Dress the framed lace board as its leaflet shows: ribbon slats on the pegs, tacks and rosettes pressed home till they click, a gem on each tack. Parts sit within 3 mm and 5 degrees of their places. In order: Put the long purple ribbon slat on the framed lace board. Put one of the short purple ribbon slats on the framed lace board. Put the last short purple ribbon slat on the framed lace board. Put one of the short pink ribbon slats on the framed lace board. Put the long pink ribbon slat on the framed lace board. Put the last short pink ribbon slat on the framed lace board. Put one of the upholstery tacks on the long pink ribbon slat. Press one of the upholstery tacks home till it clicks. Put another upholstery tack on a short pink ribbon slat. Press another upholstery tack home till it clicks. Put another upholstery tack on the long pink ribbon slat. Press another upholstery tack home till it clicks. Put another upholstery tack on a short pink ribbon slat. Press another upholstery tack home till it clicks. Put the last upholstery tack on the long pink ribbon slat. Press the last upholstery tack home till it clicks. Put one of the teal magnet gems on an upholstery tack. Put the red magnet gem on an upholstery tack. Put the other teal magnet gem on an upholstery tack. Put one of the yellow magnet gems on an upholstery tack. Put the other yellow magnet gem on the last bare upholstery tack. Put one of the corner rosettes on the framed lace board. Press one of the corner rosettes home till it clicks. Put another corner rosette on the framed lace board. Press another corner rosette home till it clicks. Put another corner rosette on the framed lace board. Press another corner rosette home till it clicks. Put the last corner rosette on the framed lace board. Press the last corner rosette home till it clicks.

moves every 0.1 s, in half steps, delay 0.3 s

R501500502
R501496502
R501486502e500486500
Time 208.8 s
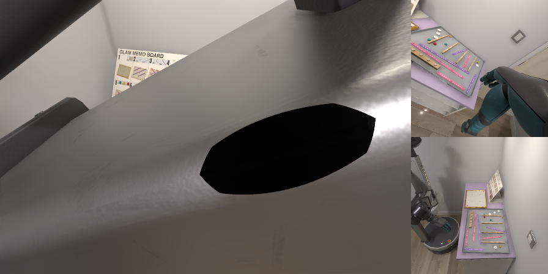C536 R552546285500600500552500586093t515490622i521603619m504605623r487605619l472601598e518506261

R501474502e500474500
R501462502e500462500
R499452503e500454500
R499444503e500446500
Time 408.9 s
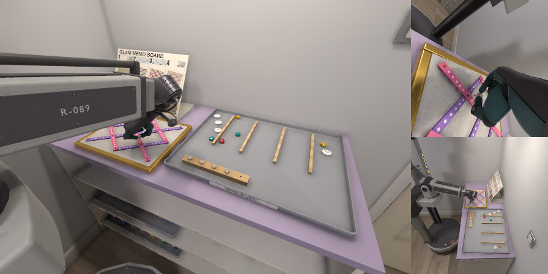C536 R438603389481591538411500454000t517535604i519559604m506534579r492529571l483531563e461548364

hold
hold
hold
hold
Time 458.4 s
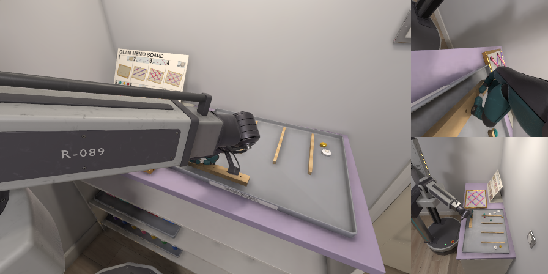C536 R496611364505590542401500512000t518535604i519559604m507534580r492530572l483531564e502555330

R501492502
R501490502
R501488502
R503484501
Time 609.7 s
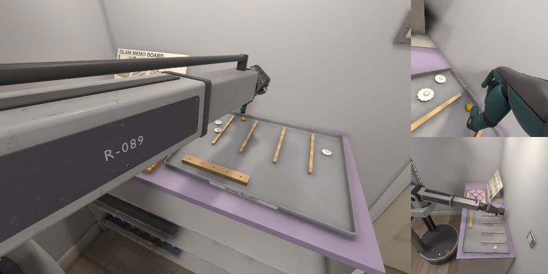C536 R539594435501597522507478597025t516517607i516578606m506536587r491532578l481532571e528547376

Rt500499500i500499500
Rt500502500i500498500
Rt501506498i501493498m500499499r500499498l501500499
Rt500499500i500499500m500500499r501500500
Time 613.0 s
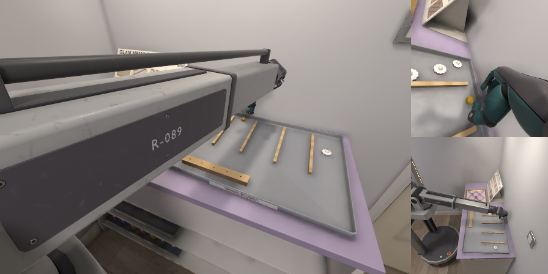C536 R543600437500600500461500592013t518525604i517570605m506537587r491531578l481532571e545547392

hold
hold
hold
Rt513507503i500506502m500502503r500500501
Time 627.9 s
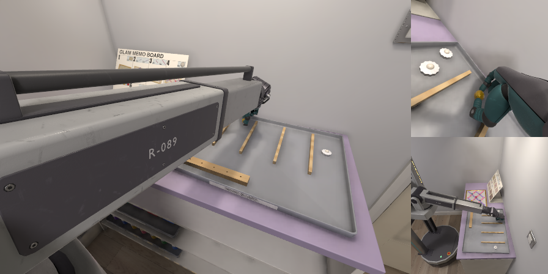C536 R543612431500600500512500599002t517531604i518564605m507532573r492529567l483531559e532556382

R421474499500494500500
R399490498500494500500
R393498498501494502500
R393500498
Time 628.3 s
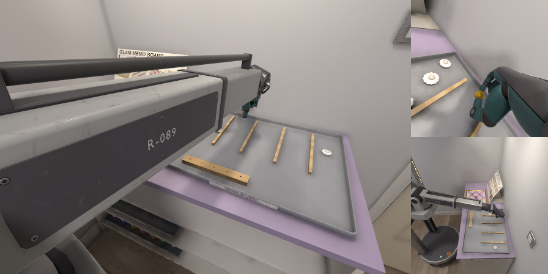C536 R539603431500600500511500599002t517531604i518564605m507532573r492529565l483531558e528547382

R393500498499496503500
R393500498498494501500
R393500498500494500500
R393500498500494500500
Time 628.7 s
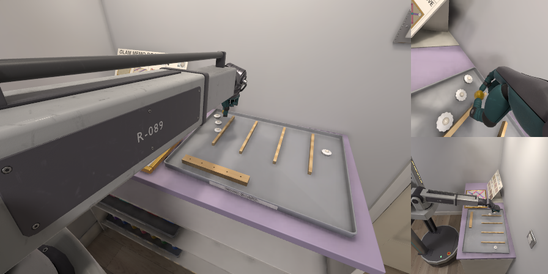C536 R518601430500600500508500600002t517531604i518564605m507532573r492529565l483531558e510546380

R393500498501494502500
R393500498501494502500
R395500497501494502500
R393500498499494503500
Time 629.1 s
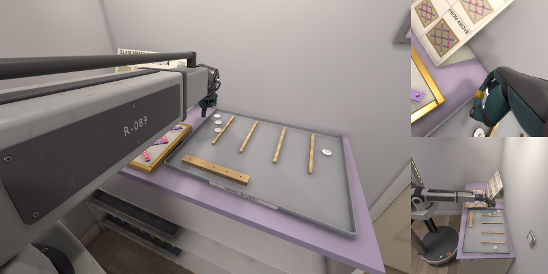C536 R495601430501600500504500600002t517531604i518564605m507532573r492529565l483531558e491546378

R393500498498494501500
R393500498500494500500
R392500496501494502500
R394500495501494502500
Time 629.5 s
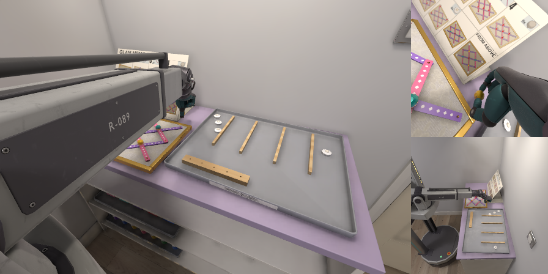C536 R472601429500600500500500600002t517531604i518564605m507532573r492529565l483531558e473546377

R395500497501494502500
R394500500499494503500
R396500499499494503500
R404500498500494500500
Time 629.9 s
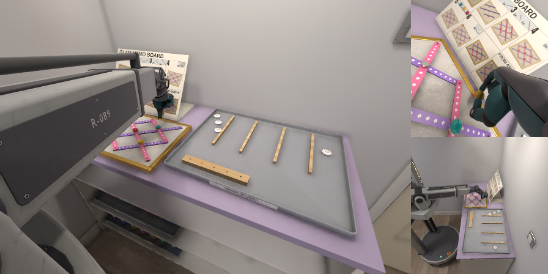C536 R449601428500600500496500600002t517531604i518564605m507532573r492529565l483531558e454546376

R414500497500494500500
R436508500
R460516500
R483512500
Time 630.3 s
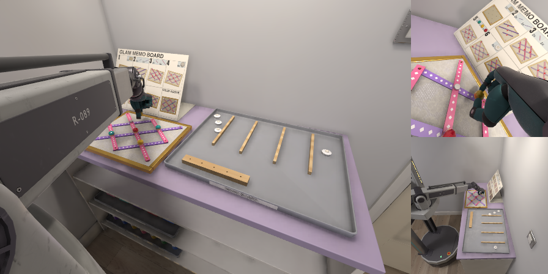C536 R427601428500600500492500600002t517531604i518564605m507532573r492529565l483531558e437546376

R496504499501498502500
hold
hold
hold
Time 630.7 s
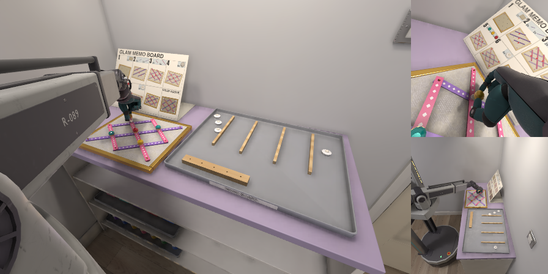C536 R417604427500600500490500600002t517531604i518564605m507532573r492529565l483531558e429548376

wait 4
R503506501
R503512503
R503514503
R503514503
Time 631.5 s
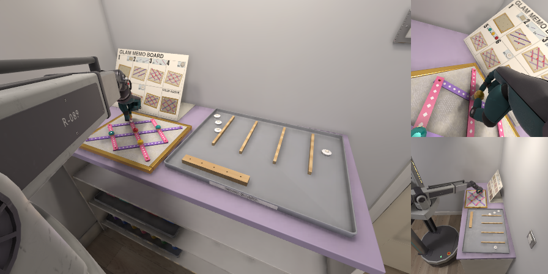C536 R417604427500600500489500599002t517531604i518564605m507532573r492529565l483531558e429548376

R503514501
R503512501
R503510501
R503508501
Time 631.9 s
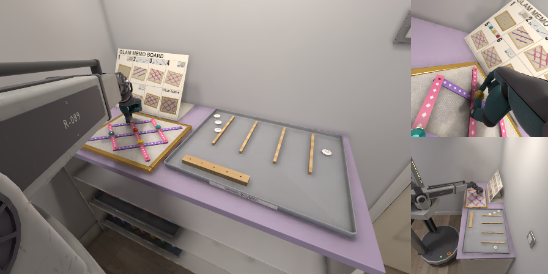C536 R417606428500600500489500599002t517531604i518564605m507532573r492529565l483531558e429550377

R502506499
R502504499
hold
hold
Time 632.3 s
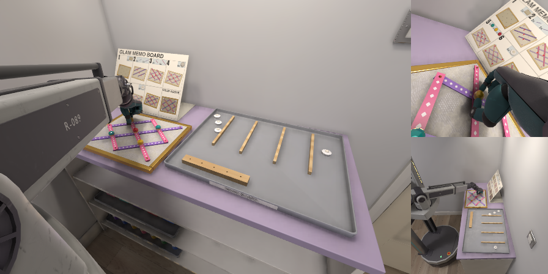C536 R418609428500600500489500599002t517531604i518564606m507532573r492529565l483531558e430552377

Rt500502499i500497498r500500499
Rt500501500i500499500
Rt500499500i500501500r499500500l500500499
R503502501r499500500l500500499
Rt500498500i500501500r500500499l500500501
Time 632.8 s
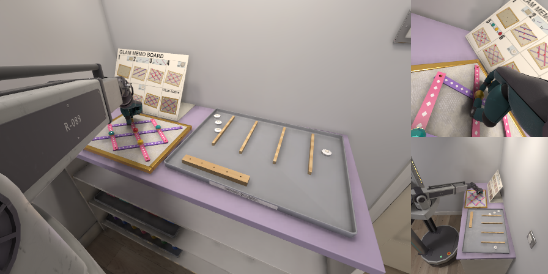C536 R417609428500600500489500599002t517531604i518564605m507532573r492529565l483531558e430553377

Ri500501500r501500500l500500501
Rt500496501i500503500
Rt500496500i500504500
Rt500498500m500501504r499500503l500500502
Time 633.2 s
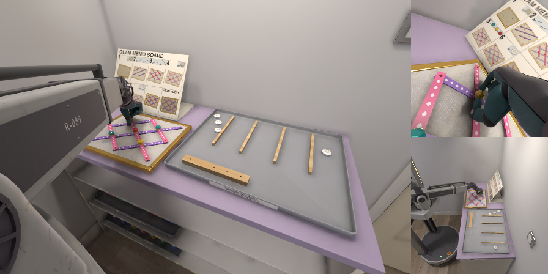C536 R417610428500600500489500599004t517530604i518565606m507532573r492529565l482531557e430553377

Ri499502500m500502508r499499505l501499506
Ri499500500m500502510r499502509l500500505
Rm500503508l500501508
Rm500501503r500502505
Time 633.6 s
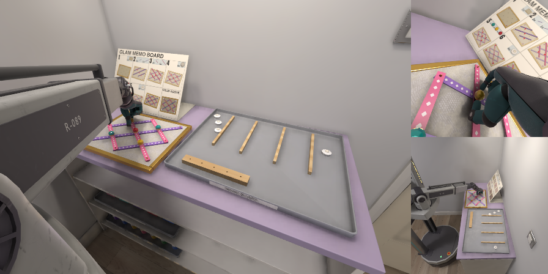C536 R418610428500600500489500599010t518526604i518569606m507533574r492529566l482531559e430553377

Rm499501503r500501504l500501506
Rm499501503l500501502
Rl500501502
R502492499l500501502
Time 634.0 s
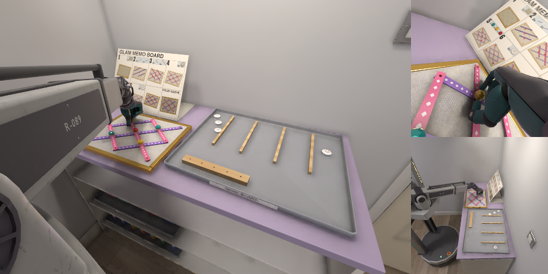C536 R418610428500600500489500599011t518526604i517570606m507535584r492531575l482531567e430553377

R502486499
R501478502
R504474501t500498500i500501500
R522472496500504500500t499495500i499505499
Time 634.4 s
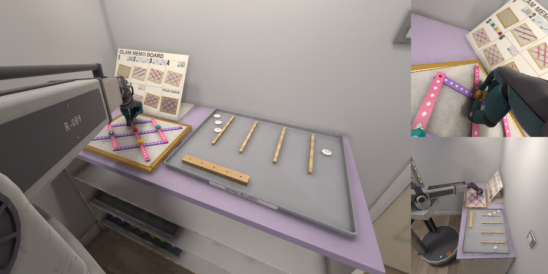C536 R417609428500600500489500599011t518526604i517570606m506536586r492531578l482532570e430552377

R545472495500508500500t499495501
R573480491500512500500
R598492488500516500500
R610500486500518500500
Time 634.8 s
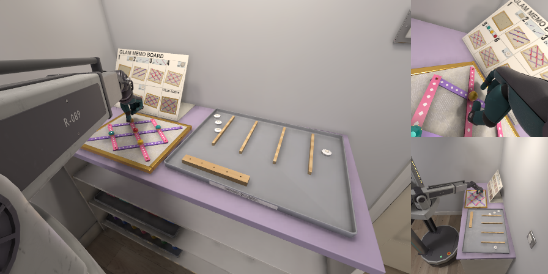C536 R420603428500600500491500600016t517523604i517572605m506536587r492531578l482532570e431548376

R614502485500520500500
R614502485500520500500
R612500486499520498500
R612500486499520498500
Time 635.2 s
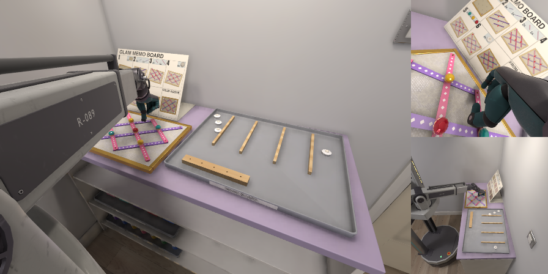C536 R440602425499600500503500600019t517521605i517575605m506536587r492531578l482532570e443546373

R614500485499520498500
R614500485499520498500
R614498485499518498500
R614498485500518500500
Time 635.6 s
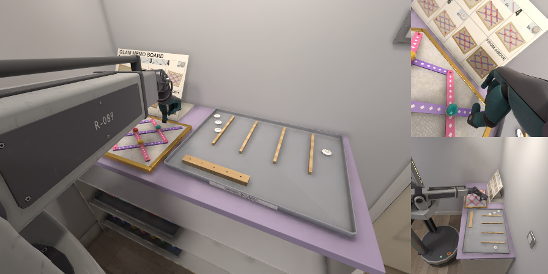C536 R463602422499600500517500599019t517521605i517575605m506536587r492531578l482532570e459546370

R614500485500520500500
R612500486499520498500
R612500486499520498500
R603504486499518498500
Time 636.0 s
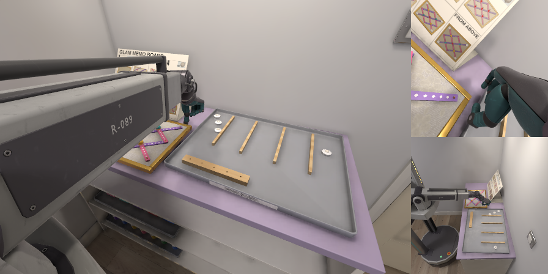C536 R486602419499600500530500595019t517521605i517575605m506536587r492531578l482532570e475546368

R590510489499514498500
R555526493499510498500
R525538498
R504530501
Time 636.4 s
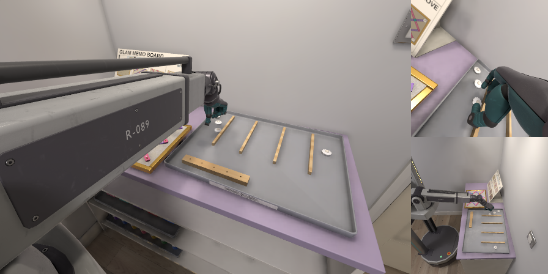C536 R508602416499600500543500590019t517521605i517575605m506536587r492531578l482532570e491546366

hold
hold
R502500499
hold
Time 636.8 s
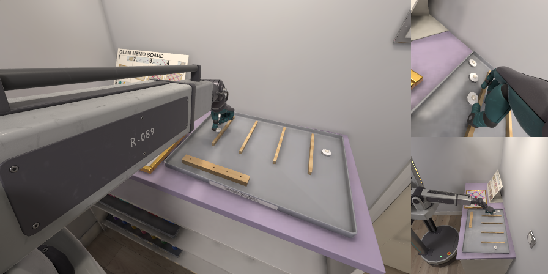C536 R513608416500600500545500589019t517521605i517575605m506536587r492531578l482532570e496551367

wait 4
R503510501
R503522503
R503530503
R501530502
R501524502
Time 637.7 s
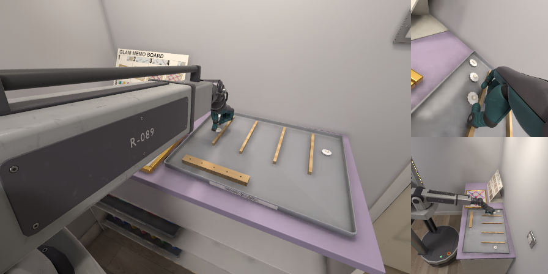C536 R513609416500600500545500589019t517521605i517575605m506536587r492531578l482532570e496552367

R503516501
R502512499
R502508499
hold
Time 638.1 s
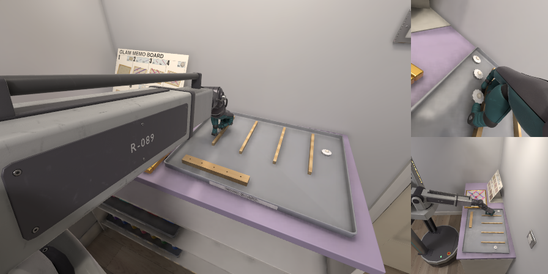C536 R513614416500600500545500589019t517521605i517575605m506536587r492531578l482532570e496557367

Ri500500501
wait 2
Rt500503499i500497501
Rt501505499i501495500
hold
Rt501504500i501495500
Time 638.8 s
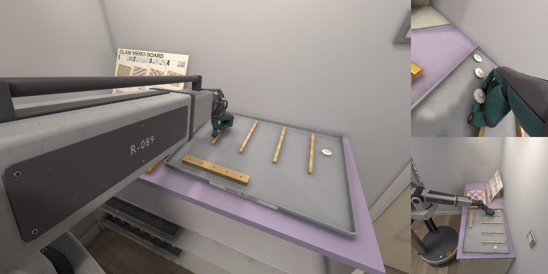C536 R513616416500600500545500589019t517521605i517574605m506536587r492531578l482532570e496558368

Rt500502500i500495500
Rt500502500i500495500
Ri500495500
Rt500502500i501495500
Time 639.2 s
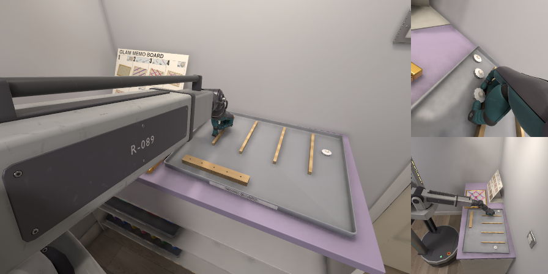C536 R513616416500600500545500589013t517526604i517572605m506536587r492531578l482532570e496558368

Rt500500499i501497499m500500499r500500499l501500500
Rt500502498i501495498m501498496r500499496l501499497
Rl501499496
Rt500503499m500498496r500499496l501499496
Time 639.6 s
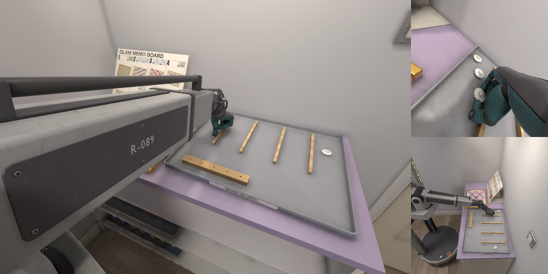C536 R513616417500600500545500589011t517527605i517570606m506536587r492531578l482532570e496558368

Rm500498496r500499496l502499496
Rm500498496r500499496l501500496
Rm500499496r500499496l501500496
Rm500499496r500499496l501500497
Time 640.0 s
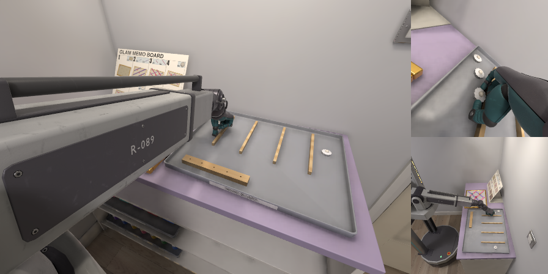C536 R513616416500600500545500589009t517527604i518569605m507534582r492530574l483531566e496558368

R502496499t501503499m500499496r500499496l501500497
R502490499m500500497r500499496
R502484499
R502480499t500504499i500496499m500501498r500500497
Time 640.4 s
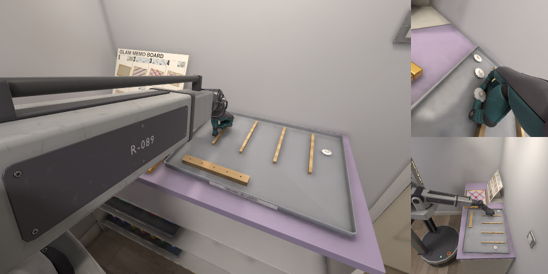C536 R513616416500600500545500589008t517527604i518569605m507532577r492529570l483531561e496558368

R500476500
R500462500
R499444498
R487444492500510500500
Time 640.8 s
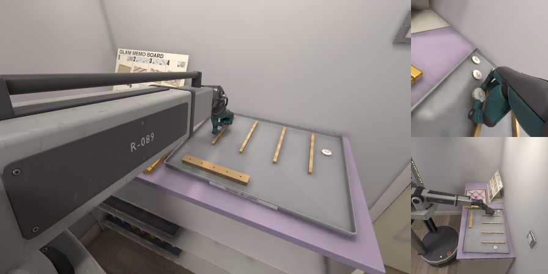C536 R513612416500600500545500589008t518527604i517569605m507533574r492528567l484531559e496556367

R464464483500524500500
R446484475500534500500
R440496468500538500500
R437500467500538500500
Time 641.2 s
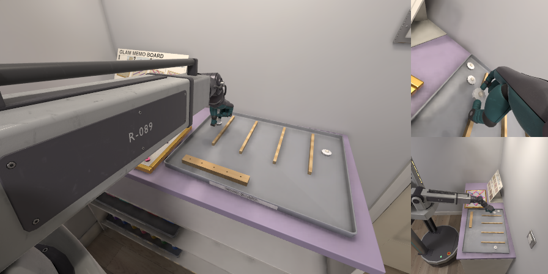C536 R511602415500600500550500587008t518527604i517569605m507533573r492529567l484531559e494547366

R435502466500538500500
R432502465500538500500
R431502461498538501500
R429500457498538501500
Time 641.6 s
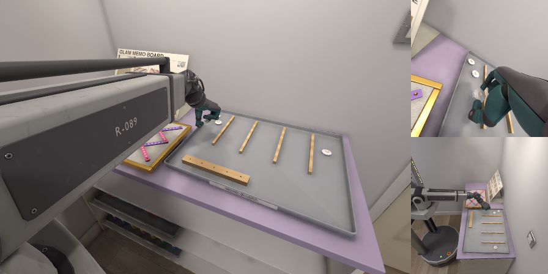C536 R498601409500600501571499571008t518527604i517569605m507533573r492529567l484531559e478545363

R428502454499538503500
R428502447499538503500
R429502443496538501500
R430502440496538501500
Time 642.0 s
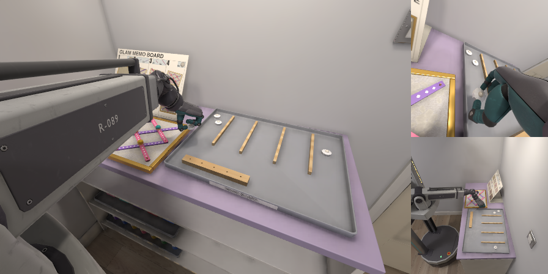C536 R483601400501600501587499548008t518527604i517568605m507533573r492529567l484531559e462545359

R431502438496538501500
R431502433498540501500
R433502431499540503500
R435502432497536503500
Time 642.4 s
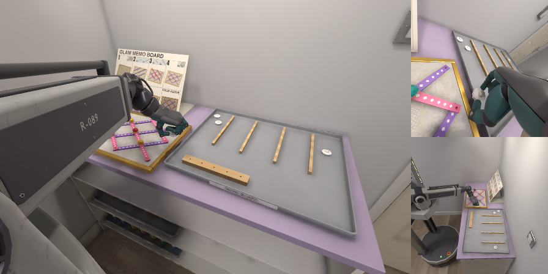C536 R468601388501600501597499523008t518527604i517568605m507533573r492529567l484531559e446545354

R443502435497534503500
R457510450496528501500
R471524468496518501500
R486526484497508503500
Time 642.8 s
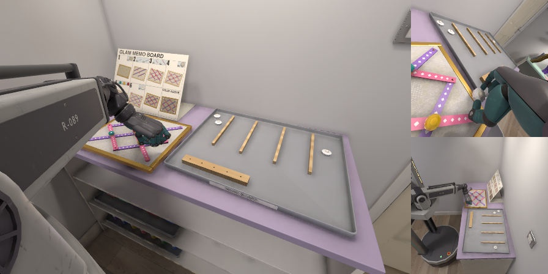C536 R455601374501600502600499496008t518527604i517568605m507533573r492529567l484531559e434545347

hold
R502504499
R503500501498500501500
hold
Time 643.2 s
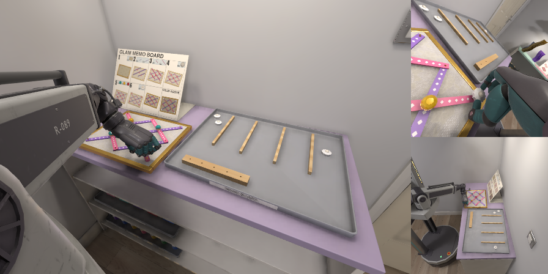C536 R449605367501600501599499484008t518527604i517568605m507533573r492529567l484531559e428548345

hold
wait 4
R503506501
R503512501
R503514501
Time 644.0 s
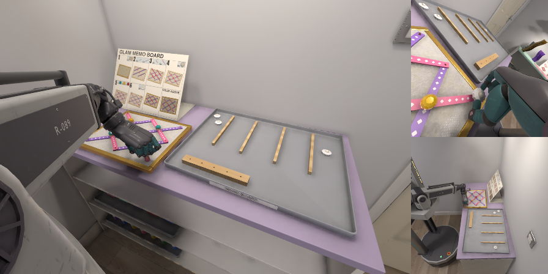C536 R449605367500600500599500484008t518527604i517568605m507533573r492529567l484531559e428548345

R503512501
R502510499
R502508499
R503508501
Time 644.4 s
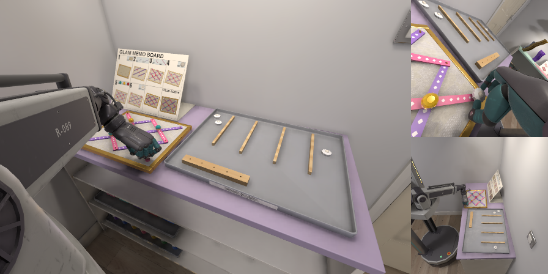C536 R449607367500600500599500484008t518527604i517568605m507533573r492529567l484531559e428549345

R503508501
R503506501
R503504501
hold
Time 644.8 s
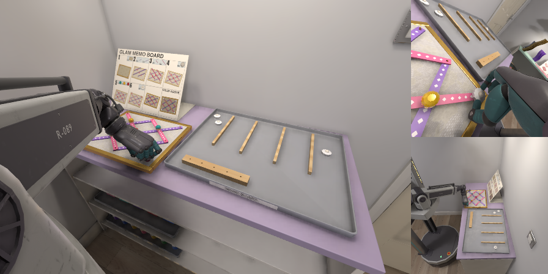C536 R449609367500600500599500484008t518527604i517568605m507533573r492529567l484531559e428551345

hold
Rt500503499i501497499m500500499
Rt500501500i500499500m500500499r500500499
Rt500499500i500501500m500500501r500500501
Rm500500501r499500500
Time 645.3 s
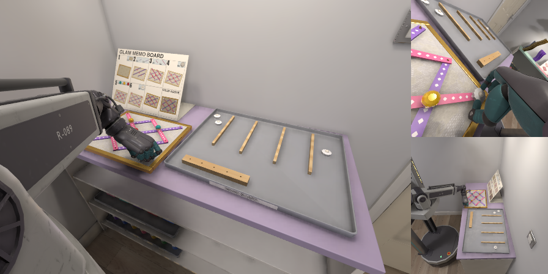C536 R449610367500600500599500484008t518527604i517568605m507533573r492529567l484531559e428552345

Rt500499500i500501500r500500499
Rt500498500i500501500r500500499
Rt500497501i500503500
Rt500497500
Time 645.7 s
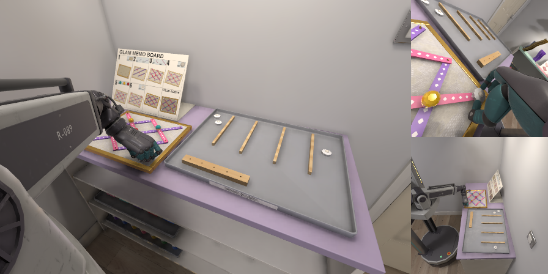C536 R449610367500600500599500484010t518526604i517570605m507533574r492529568l484531559e428552345

Rt499498500m500501505r500500503l499500502
Rm500502508r499502505l500499505
Rm500503510r499502506l499501508
Rm500502508r499502506l499501505
Rl500501504
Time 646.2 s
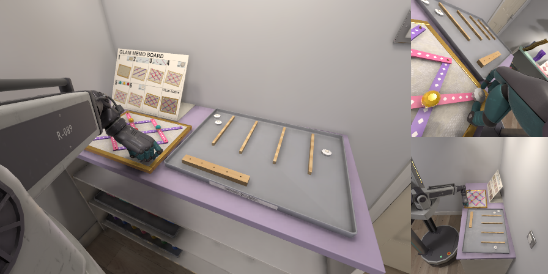C536 R449610367500600500599500484015t517523604i517573605m507533576r492529569l483531560e428552345

Rm500501503r500501503l500501502
Rl500501504
Rl500501502
R502496499r500500501l500501502
R502490499l500500502
